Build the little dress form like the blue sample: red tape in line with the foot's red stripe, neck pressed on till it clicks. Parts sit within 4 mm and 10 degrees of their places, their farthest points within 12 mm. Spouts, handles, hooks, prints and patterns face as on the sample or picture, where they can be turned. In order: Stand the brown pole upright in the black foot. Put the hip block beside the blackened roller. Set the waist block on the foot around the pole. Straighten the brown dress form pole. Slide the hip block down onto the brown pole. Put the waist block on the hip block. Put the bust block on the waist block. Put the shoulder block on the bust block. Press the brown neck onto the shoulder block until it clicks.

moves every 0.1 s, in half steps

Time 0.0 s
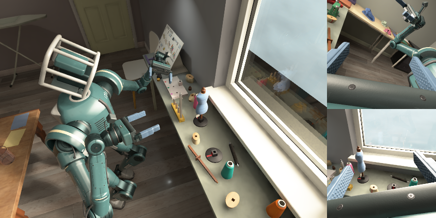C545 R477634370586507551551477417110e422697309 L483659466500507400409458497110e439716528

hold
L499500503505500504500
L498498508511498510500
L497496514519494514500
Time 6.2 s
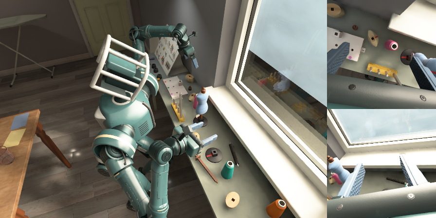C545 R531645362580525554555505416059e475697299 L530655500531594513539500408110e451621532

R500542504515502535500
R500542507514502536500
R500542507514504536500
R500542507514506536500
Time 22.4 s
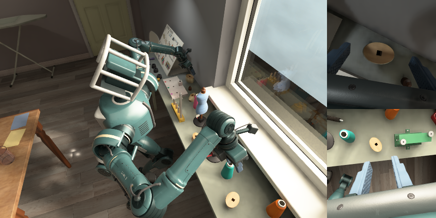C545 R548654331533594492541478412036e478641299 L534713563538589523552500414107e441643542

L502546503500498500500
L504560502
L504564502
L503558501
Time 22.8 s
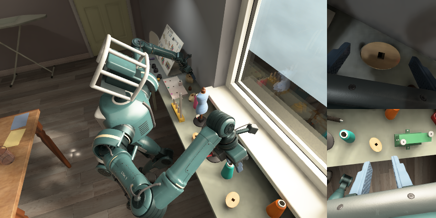C545 R548654331533594492541478412036e478641298 L535726564538589524552500415107e445645543

L503546501
L500526500
hold
hold
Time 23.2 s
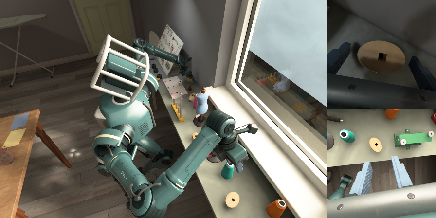C545 R548654331533594492541478412036e478641298 L535731564538589524552500415107e448646544

L500500500
L501500502500500500460
L500500500500500500460
L500500500500500500460
L500500500500500500460
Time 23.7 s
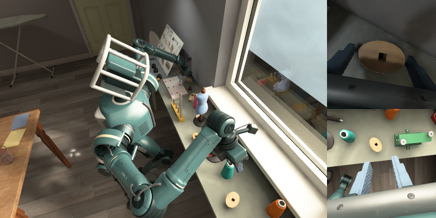C545 R548654331533594492541478412036e478641298 L535731564538589524552500415088e448646544

L500500500500500500460
L500500500500500500490
L500500500500500500490
L500500500500500500490
L500500500500500500490
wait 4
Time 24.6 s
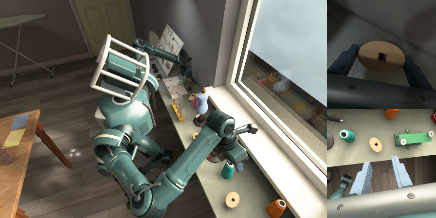C545 R548654331533594492541478412036e478641298 L535731564538589524552500415081e448646544

L500482500
L500464500e486498497
L500456500
L500462500
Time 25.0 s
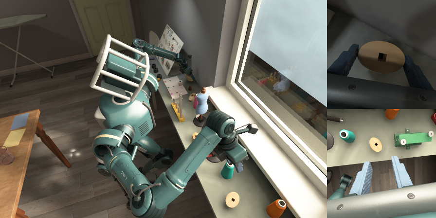C545 R548654331533594492541478412036e478641299 L535726564538589524552500415081e445645544

L500476500
hold
hold
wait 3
R500502500e498498497 L500502500e504496502
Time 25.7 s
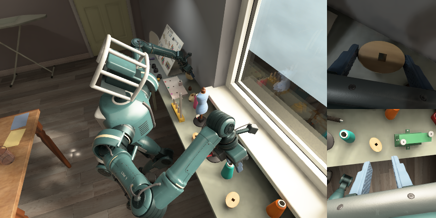C545 R548654331533594492541478412036e478641299 L535722564538589524552500415081e444645543

Re497494495 Le507490503
Re496492493 Le507486503
Re496490493 Le508484502
Re496490493 Le509482503
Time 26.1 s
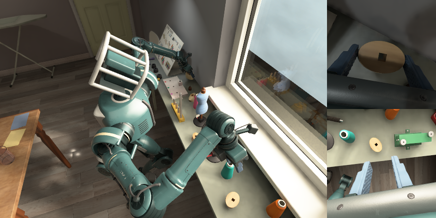C545 R548654331533594492541478412036e477639297 L535722564538589524552500415081e446642544

R500502500e495488492 Le511480502
Re495486492 Le512478504
Re494484490 Le515476505
Re494482490 Le515474505
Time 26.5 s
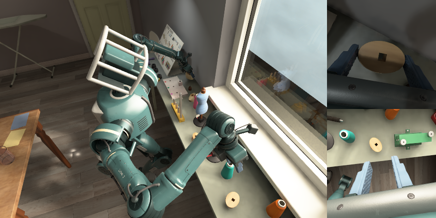C545 R548654331533594492541478412036e477636296 L535722564538589524552500415081e448637544

R500502500e494480490 L500502500e518472505
Re494478490 Le519472504
R500502500e494478490 Le519472504
Re494478490 Le519472504
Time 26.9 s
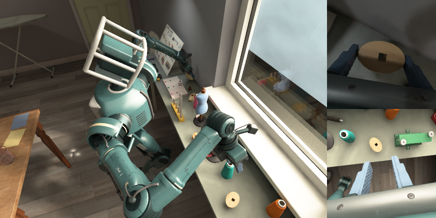C545 R548654331533594492541478412036e475632294 L535722564538589524552500415081e452631545

Re492476491 Le522472505
R500500500500498500500e492476491 Le521474503
Re493478493 L500500500e519476504
Re493478493 Le521476503
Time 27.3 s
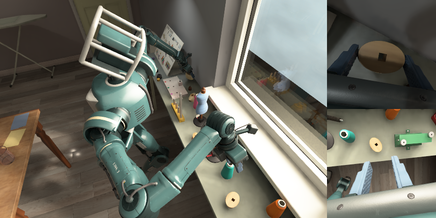C545 R548654331533594492542478412036e474627292 L535722564538589524552500415081e456626546

Re494478494 Le521478503
R498502501e494478494 L500500500e518480503
Re494478494 Le518480503
Re494478494 Le520480501
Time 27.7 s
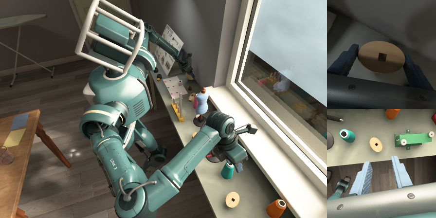C545 R548654331533594492541478412036e473622291 L535722564538589524552500415081e460621547

Re495480496 Le520480501
Re495480496 Le520480501
R500498500e495476496 Le522480500
Re495476496 Le519482500
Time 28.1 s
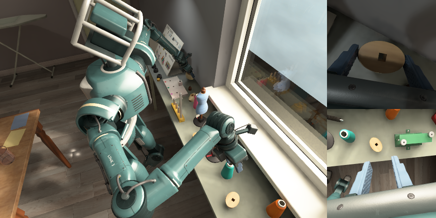C545 R548654331533594492541478412036e472617290 L535722564538589524552500415081e464617547

Re496480498 Le519484500
Re496482498 Le517484501
Re496480498 L500498500e519482500
Re496476498 Le522482498
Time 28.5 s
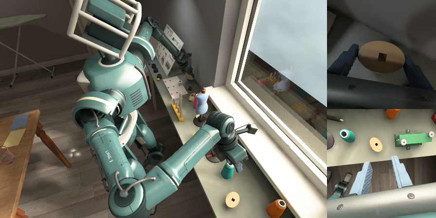C545 R548654331533594492541478412036e472613290 L535722564538589524552500415081e468613547

Re496480498 Le518486498
Re496486498 Le513490499
R499498498e497492499 L500498500e507492500
Re499494498 Le504494500
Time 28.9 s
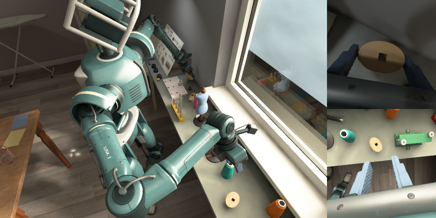C545 R548654331533594492541478412036e471609289 L535722564538589524552500415081e471611546

hold
hold
hold
L496482491503508505500
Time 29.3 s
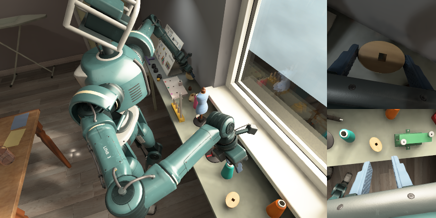C545 R548654331533594492541478412036e471609289 L535722564538589524552500415081e472611546

L493464478506516510500
L489448469507524515500
L491440463508530516500e460470504
L488434460509534518500e461466502
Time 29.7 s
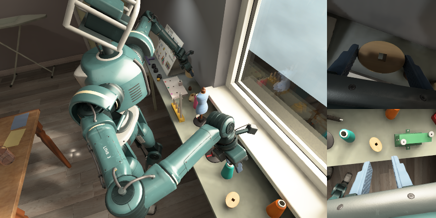C545 R548654331533594492541478412036e471609289 L533712558533591523538509408081e466605547

L490434459508536516500e462470500
L488436460507536519500e470466498
L490434459506534517500e472470497
L487434458506534517500e473472496
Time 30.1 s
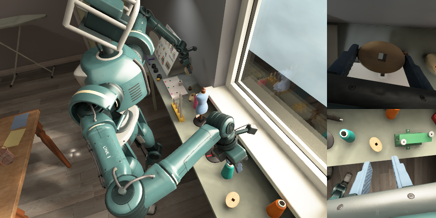C545 R548654331533594492541478412036e471609289 L531698549527594520511518402081e459598546

L490432459505536516500e473476496
L488434460505536516500e478480495
L490434462505536516500
L490434462505536516500
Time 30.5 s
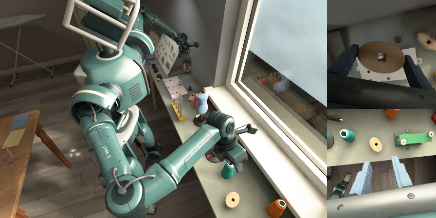C545 R548654331533594492541478412036e471609289 L529684541521596518483521404081e454593545

L490434459504536517500
L490434459503536515500
L488434460503536515500
L488434460501536516500
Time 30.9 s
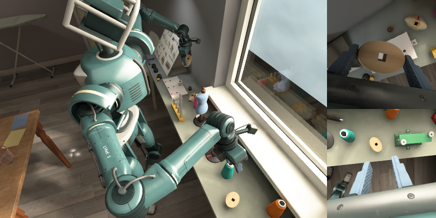C545 R548654331533594492541478412036e471609289 L526670532514598515456520412081e451590545

L490436459500536514500
L492440455500536514500
L493446452500536514500e515516505
L496456446500536514500
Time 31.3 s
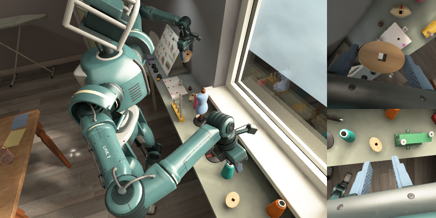C545 R548654331533594492541478412036e471609289 L524657523507599512432514428081e452591545

L499464443499536513500
L501472438497538514500
L503478434497538514500
L507486429496536512500
